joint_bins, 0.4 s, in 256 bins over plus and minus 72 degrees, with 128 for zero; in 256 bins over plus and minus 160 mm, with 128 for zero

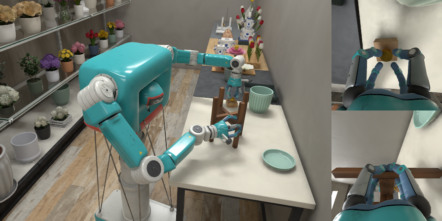R joints 41 12 -64 94 -39 -32 -58, 485 130 123, 71 70 -1, -50 50 -71, 25, tips 0 -7 121, 7 0 123, 0 32 122, -31 0 122. L joints 9 72 -3 96 -108 96 -15, 372 560 64, 0 1 -100, 91 -42 0, 34, tips 0 25 121, 22 0 121, 0 -22 121, -23 0 121. Torso joints 412. Base. Camera 602 -942 763, -36 80 -48, 91 41 1

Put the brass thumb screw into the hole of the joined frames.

128 128 128 128 128 128 128 20 128 128 127 128 128 127 128 128 127 128 128 128 127 127 127 127 127 126 128 96 128 128 128 129 128 128 128 127 128 127 128 128 128 128 128 128
